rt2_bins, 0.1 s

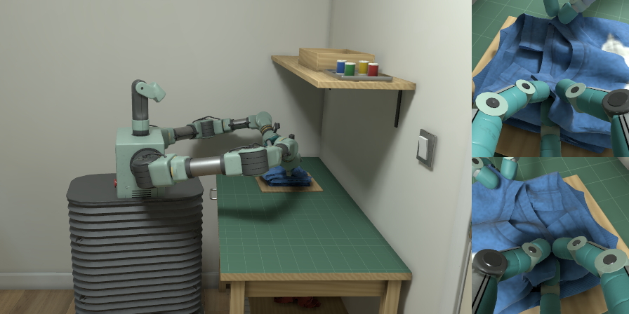R 644 23 93, 38 74 -55, 64 -64 -42, 6, tips 0 -9 147, 9 6 147, -12 7 147. L 637 145 95, 16 -82 -54, -80 -43 42, 7, tips 0 14 147, 8 -5 147, -10 -6 147. Base. Camera -7 -1765 672, 21 94 -28, 98 -22 3

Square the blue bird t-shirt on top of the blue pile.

0 128 128 128 128 128 128 255 128 130 127 127 128 127 128 128 128 128 128 128 128 128 128 255 128 127 129 126 129 129 129 129 129 128 128 128
